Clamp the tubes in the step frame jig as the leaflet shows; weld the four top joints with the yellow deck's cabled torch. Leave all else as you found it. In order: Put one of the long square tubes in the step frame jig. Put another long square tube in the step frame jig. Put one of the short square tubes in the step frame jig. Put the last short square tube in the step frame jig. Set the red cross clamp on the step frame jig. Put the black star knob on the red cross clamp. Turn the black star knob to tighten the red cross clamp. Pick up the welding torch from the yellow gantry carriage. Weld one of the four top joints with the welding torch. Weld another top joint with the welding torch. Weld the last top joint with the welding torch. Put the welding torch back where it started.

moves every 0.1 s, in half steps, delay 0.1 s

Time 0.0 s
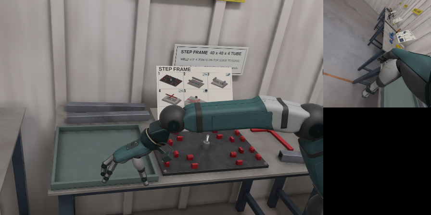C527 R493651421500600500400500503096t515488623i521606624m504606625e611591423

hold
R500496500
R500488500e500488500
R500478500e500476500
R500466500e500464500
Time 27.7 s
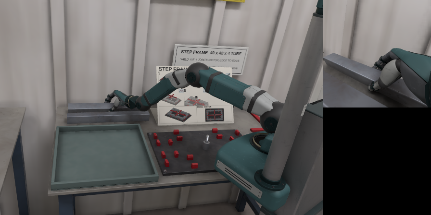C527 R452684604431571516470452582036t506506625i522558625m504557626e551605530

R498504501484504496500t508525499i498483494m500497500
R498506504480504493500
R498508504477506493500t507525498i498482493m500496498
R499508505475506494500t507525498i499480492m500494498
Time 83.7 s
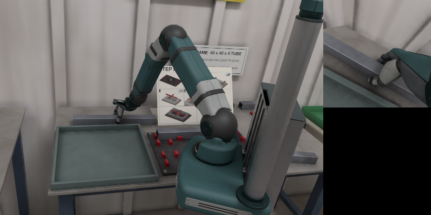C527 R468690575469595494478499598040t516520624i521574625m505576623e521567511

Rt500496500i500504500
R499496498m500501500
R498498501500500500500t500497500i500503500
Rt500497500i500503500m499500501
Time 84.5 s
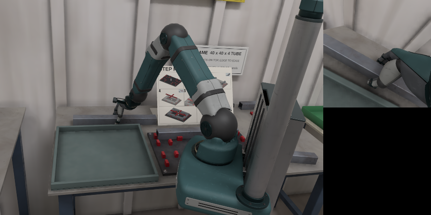C527 R468689574469595493478500598043t515518624i521576625m504577625e521567511

Rt500504500i500496500m500496500
Ri500496500m500495500
Rt500503500i500501500m500495500
Rt500503500i500497500m500499500
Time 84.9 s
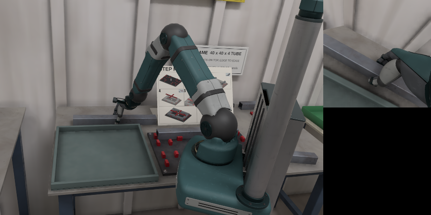C527 R468689575469595493478500598038t515521624i521574625m504574625e521567511

Rt501515497i500490498m500496499
R499500498t502525493i499482496m500492497
Rt502528491i499481495m500490497
Rt503528491i499480495m500489497
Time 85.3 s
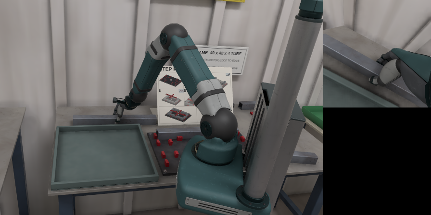C527 R468689574469595493478500598034t515524624i521573625m504573625e521567511

hold
hold
Rm501489497
hold
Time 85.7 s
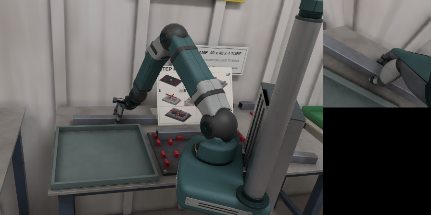C527 R468689574469595493478500598034t515524624i520573625m504573625e521567511

hold
R497498499
R495498499497500499500
R489496497493500497500
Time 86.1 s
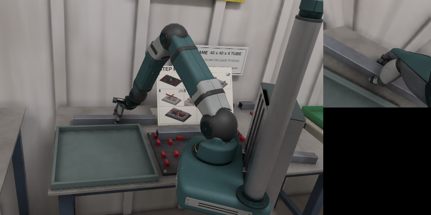C527 R467689574470595492479501598034t514524624i520572625m504573625e521567511

R482496497488500495500
R477494497483500491500
R476492498478500487500
R476492498476498484500
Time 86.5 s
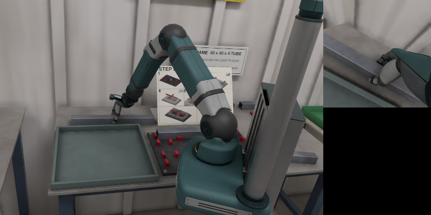C527 R464688574475595483479512597034t514523624i520572625m504573625e520567511

R477492500475496482500
R479492501474496480500
R482492501473496479500
R485492502473494479500
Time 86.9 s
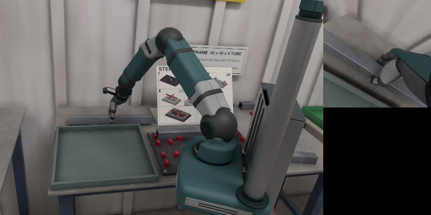C527 R461688574488593465480532593034t514523624i520572625m504573625e517572512

R488494503473494479500
R489494502473492479500
R491494501473492479500
R494496501474490480500
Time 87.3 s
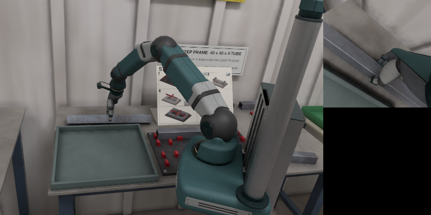C527 R460687574506584447483553583034t514524624i520572625m504573626e513582516

R496496500474490480500
R497496499478490483500
R498494497480492486500
R497492495484492489500
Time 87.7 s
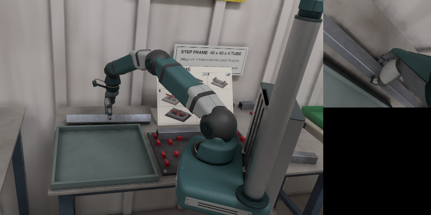C527 R460686573519574436484567573034t515525624i520573626m504574626e510596520

R499490494485494490500
R501488495489496493500t504526491i500478494
R503484493492496495500
R504480495493496497500m500486495
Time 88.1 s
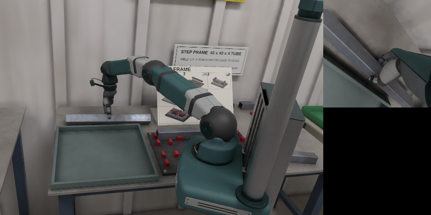C527 R460685572525569432485572568034t516526624i521575626m504575626e508605521

R502474496495498496500
R502472496
R502472496
R502464499t501525491i499477494m500487496
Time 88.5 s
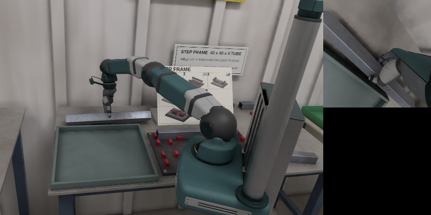C527 R460682571526567431486574566034t517526624i521575626m504575626e508604521

R500466500
R500478500
hold
R502490499
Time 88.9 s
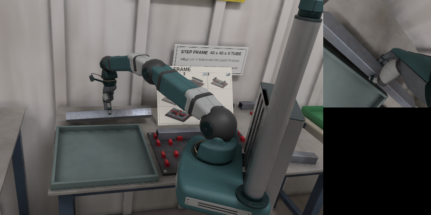C527 R460680571526567431486574566034t516527624i521576626m504576626e508603521

hold
hold
hold
hold
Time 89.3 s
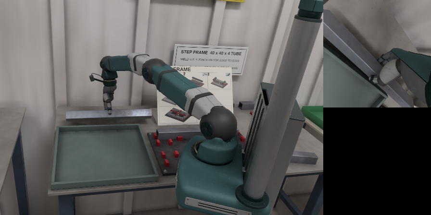C527 R460679571526567431486574566034t516527624i521576626m504576626e508602521

R501490497
hold
hold
hold
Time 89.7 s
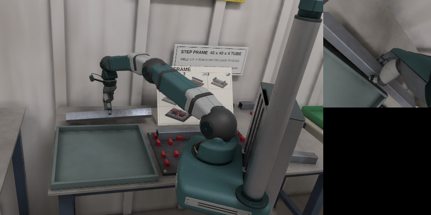C527 R460679571526567431486574566034t516527624i521576626m504576626e508602521

R501474495
R503456486
R505440476
R508438467501498502500
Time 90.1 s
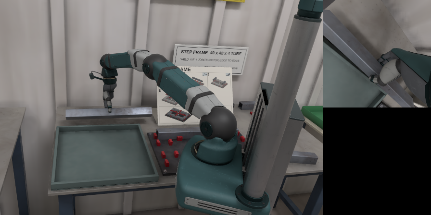C527 R461674568526567431486573566034t516528623i521576626m504576626e509594519

R516442456
R525450444
R529458436500500500500
R531464435
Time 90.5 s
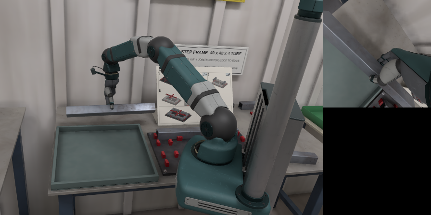C527 R465665557526568432485573567034t516528623i521576626m504576626e513575511

R531470435503498501500
R534474436
R533474434
R533474434
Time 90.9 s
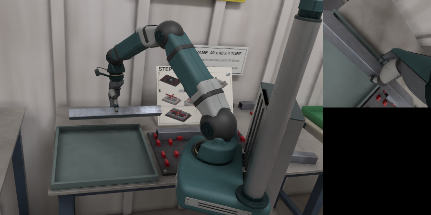C527 R472661543527569433484572568034t516528623i521576626m504577626e518560502

R530476438
R529478443499500498500
R525480452
R520482463
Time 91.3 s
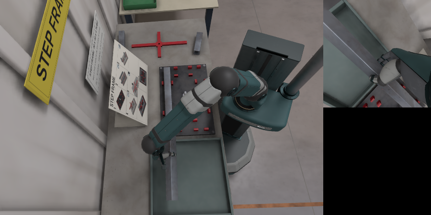C565 R496763310572569511431572500034t516528623i521576626m504577626e541657345

R521484505
hold
hold
R499492501
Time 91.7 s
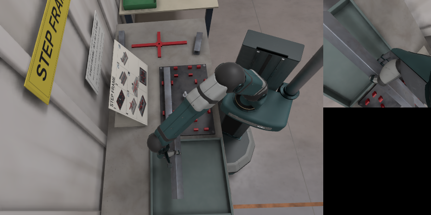C565 R498763311572569511431572500034t516528623i521576626m504577626e543655346

hold
R500492500500500500500 B495500500
B486500500
B476500500
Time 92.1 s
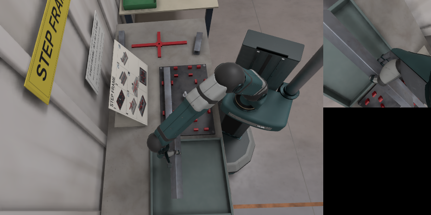C565 R499763312572569512431572500034t516528623i521576626m504577626e544655348

R503488506 B466500499
B457500499
B449500499
B442500499
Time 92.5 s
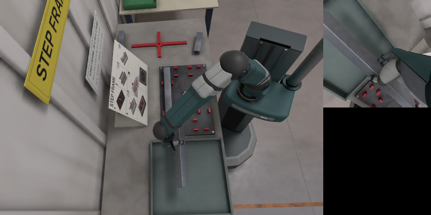C565 R506763328572569512431572500034t516528623i521576626m504577626e551655363

B436500499
B432500499
B429500499
B428500498
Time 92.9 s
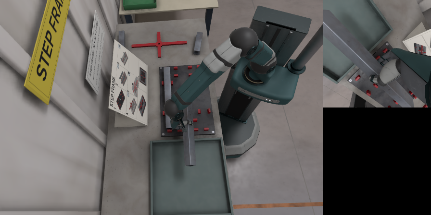C565 R520763357572569511431572501034t516528623i521576626m504577626e563655389

B428500498
B431500499
B434500499
B439500499
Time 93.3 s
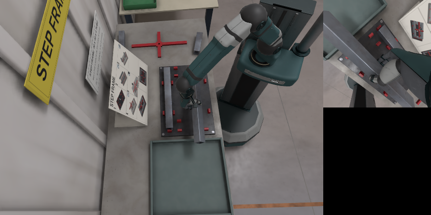C565 R531763380572569511431572501034t516528623i521576626m504577626e576655415

B445500499
B453500499
B462500499
B471500499
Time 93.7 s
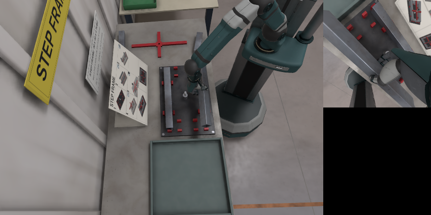C565 R539763399572569511431572501034t516528623i521576626m504577626e585655433

B480500500
hold
hold
hold
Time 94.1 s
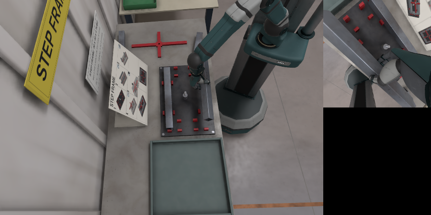C565 R541763403572569511431572501034t516528623i521576626m504577626e587655438

hold
hold
hold
hold
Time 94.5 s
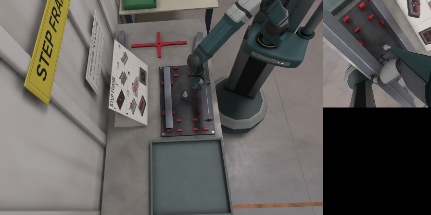C565 R541763403572569511431572501034t516528623i521576626m504577626e587655438

hold
hold
R500498500499498501500
R499508499499496501500
